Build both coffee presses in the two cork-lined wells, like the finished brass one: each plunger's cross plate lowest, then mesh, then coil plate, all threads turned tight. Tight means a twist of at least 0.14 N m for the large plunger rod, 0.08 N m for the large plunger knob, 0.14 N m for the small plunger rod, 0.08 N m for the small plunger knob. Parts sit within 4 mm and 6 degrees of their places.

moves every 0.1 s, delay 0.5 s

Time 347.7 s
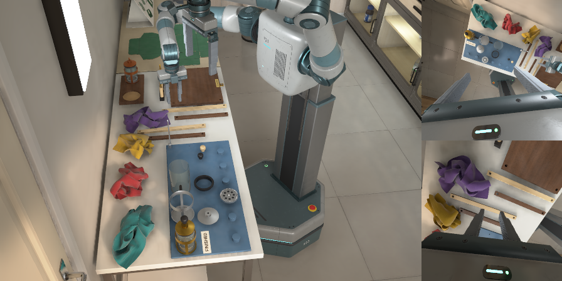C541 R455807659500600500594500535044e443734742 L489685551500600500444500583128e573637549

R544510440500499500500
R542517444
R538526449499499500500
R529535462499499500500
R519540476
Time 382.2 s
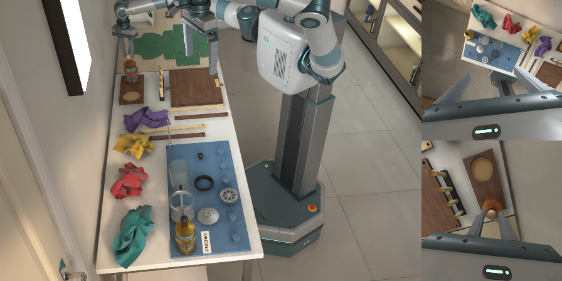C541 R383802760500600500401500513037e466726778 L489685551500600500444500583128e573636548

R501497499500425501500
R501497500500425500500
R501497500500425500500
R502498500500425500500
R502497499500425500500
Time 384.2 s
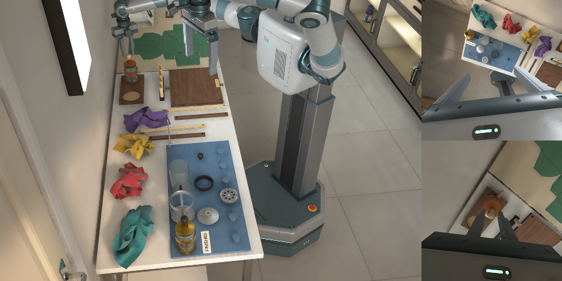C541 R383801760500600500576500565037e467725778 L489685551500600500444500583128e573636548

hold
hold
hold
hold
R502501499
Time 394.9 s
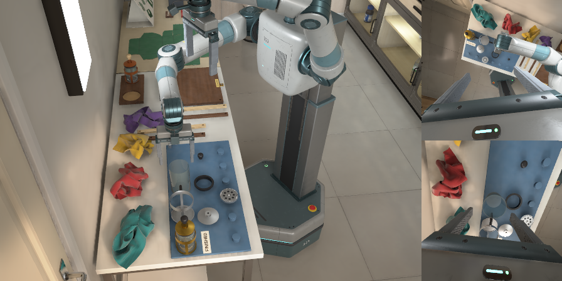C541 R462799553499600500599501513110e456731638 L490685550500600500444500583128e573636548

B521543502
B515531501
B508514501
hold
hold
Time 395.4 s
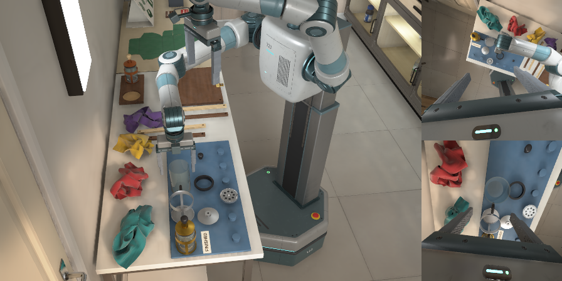C541 R466799532499600500599501513110e460732615 L493685529500600500443500582128e577636526

hold
hold
hold
hold
hold
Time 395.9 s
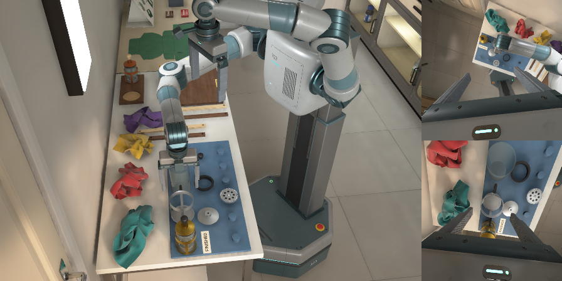C541 R468799520499600500599501514110e460731606 L495685517500600501443500582128e579636517

hold
hold
hold
hold
hold
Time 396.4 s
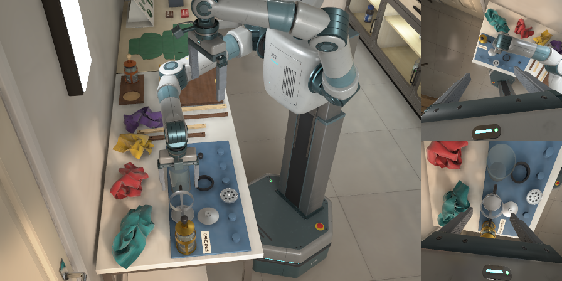C541 R468799520499600500599501514110e461731606 L495685517500600500443500582128e579636517

hold
R502506501
R502514500500500499500
R503525499
R502532499
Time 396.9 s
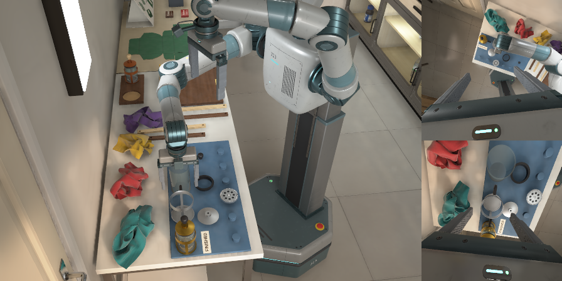C541 R468799521499600500599501514110e461731606 L495685518500600500443500582128e579636517

R502530500
R501524501
R500513501
hold
hold
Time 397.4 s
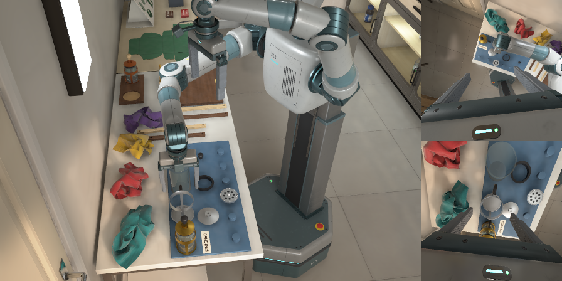C541 R468804520500600500599500514110e462735605 L495685518500600500443500582128e579636517

hold
hold
R501506501
R501513501
R501519501
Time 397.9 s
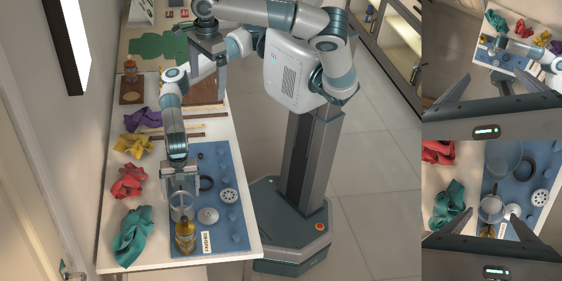C541 R468811520500600500599500514110e462739605 L495685518500600500443500582128e579636517

R501519501
R500517501
R500514502
hold
R501504501
hold
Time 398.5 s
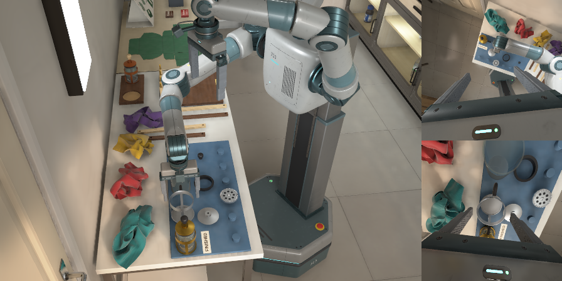C541 R468815520500600500599500514110e463740605 L495685518500600500443500582128e579636517

R501499501500500501476
hold
hold
hold
R500497501
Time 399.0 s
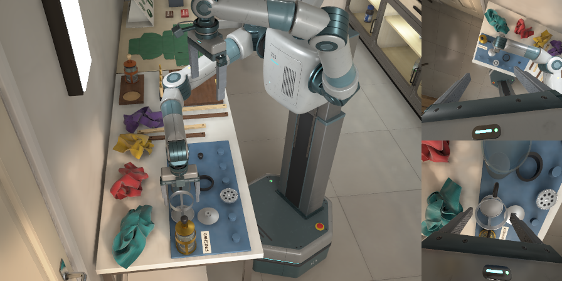C541 R468820520500600500599500514110e464743605 L495685518500600500443500582128e579636517

R500487501500500500492
R500473501
R501454501
R501439502
R501429502
R500426503
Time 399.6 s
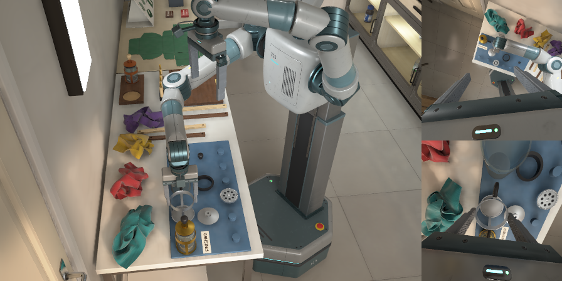C541 R468820520500600500599500514093e464743604 L495685518500600500443500582128e579636517

R498429508
R494438518
R488455535
R480473551
R476487564
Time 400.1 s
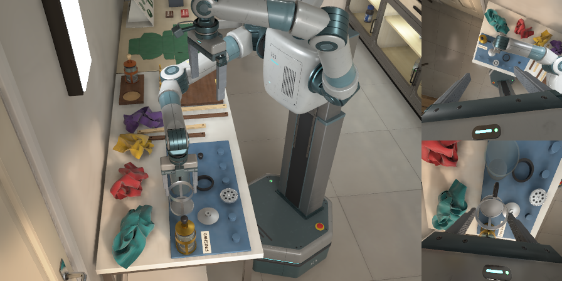C541 R468804520500600500599500514093e461734605 L495685518500600500443500582128e579636517

R473494569
R473497572
R473498572
R473498572
R473498572
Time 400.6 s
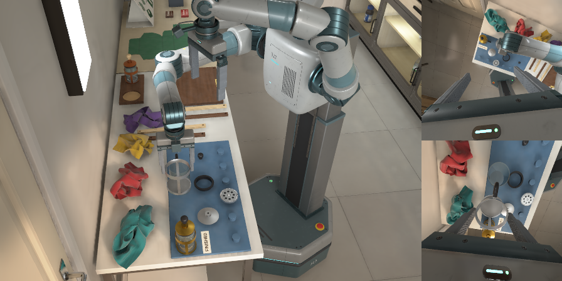C541 R465782528499600500599501514093e455722612 L495685518500600500443500582128e579636517

R473499572
R473499571
R473499571
R473498571
R474498571
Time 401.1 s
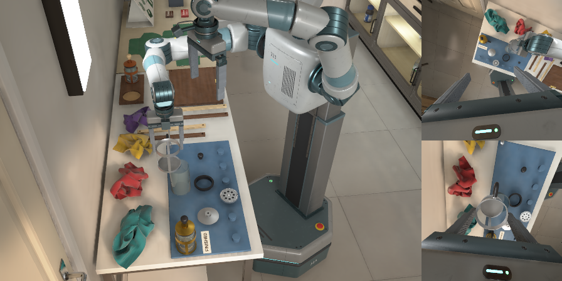C541 R454780555499600500599501514093e443722639 L495685518500600500443500582128e579636517

R474498571
R474498570
R474497570
R474497570
R474497570
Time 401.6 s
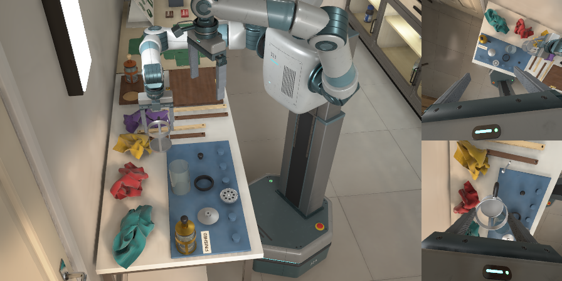C541 R443780583500600500599500514093e439723667 L495685518500600500443500582128e579636517

R474498570
R474498570
R473498570
R473497570e523495550
R473497570500500500500
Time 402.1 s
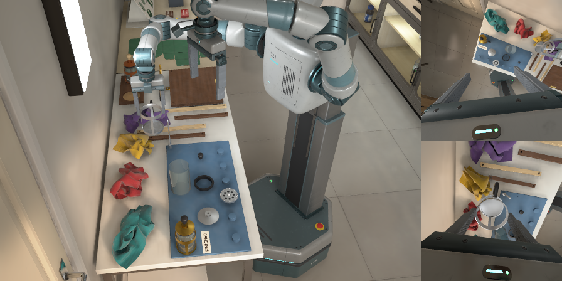C541 R431780613500600500599500514093e443724700 L495685518500600500443500582128e579636517

R474497570
R474497570
R474498570
R474498570
R474497570
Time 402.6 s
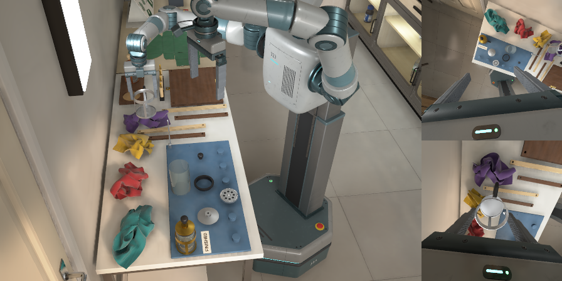C541 R420780641500600500599500514093e452723722 L495685518500600500443500582128e578636517

R474497570
R474497570
R474499570
R474502570
R475509568
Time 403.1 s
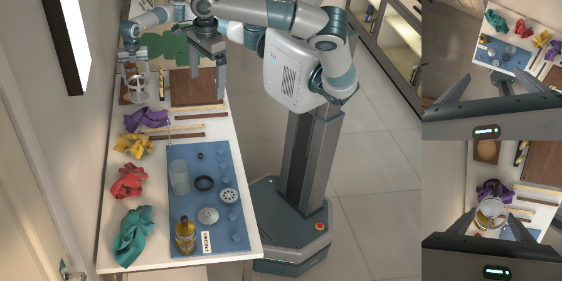C541 R409780669500600499599500514093e462723737 L495685518500600500443500582128e578637517

R475517566501500501500
R478530560
R480541553
R485553542
R489560532e496509496
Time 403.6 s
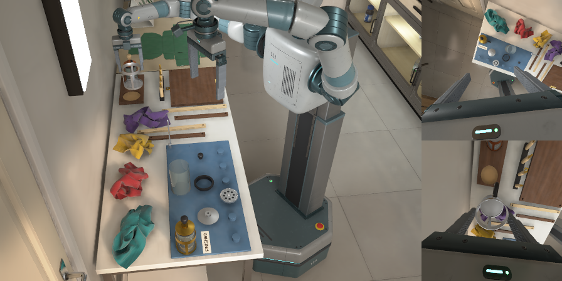C541 R397780696501600499599500514093e469722744 L495685518500600500443500582128e578637517

R494560520e494508494
R497554511
R500541505
R501528502
R502516500
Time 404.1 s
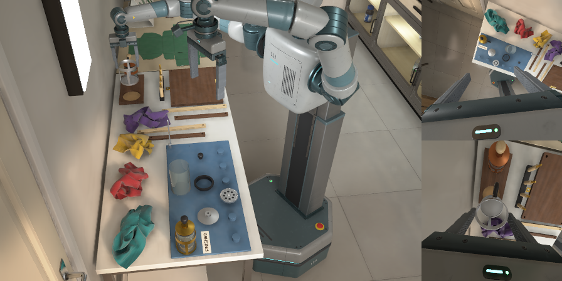C541 R389795718500600499599500514093e470725745 L495685518500600500443500582128e578637517

hold
hold
hold
hold
hold
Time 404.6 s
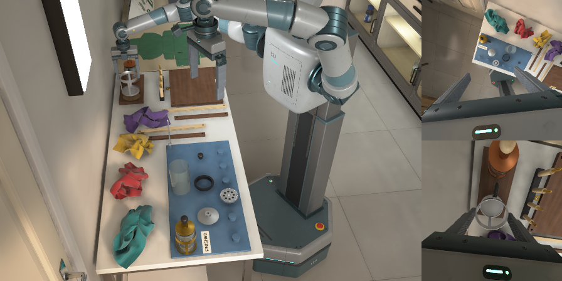C541 R387813722500600500599500514093e469727744 L495685518500600500443500582128e578636517

hold
R501497499
R502497498
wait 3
R502504497505500501500
R502510495509501501500
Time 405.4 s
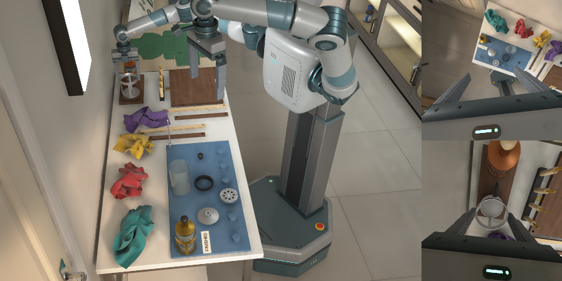C541 R387815722500600500599500514093e468728743 L495685518500600500443500582128e578636517

R502512494509501501500
R502509495
R502503496502501501500
R502500497
R501499499498500500500
R501499502496500500500
